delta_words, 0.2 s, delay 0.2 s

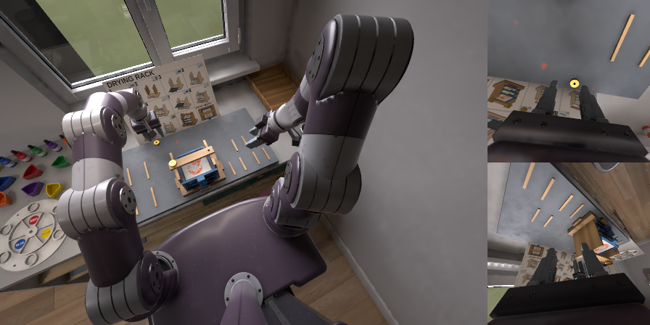R 30 560 391, -55 82 15, -25 0 -97, 48. L -384 679 490, -4 100 9, -90 0 -43, 43. Base. Camera 787, 0 89 47, 100 0 0

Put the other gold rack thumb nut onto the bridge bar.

R right 0 tipaway 0 L left 15 down 24 away 20 tipaway 2 ccw 12 B500500500
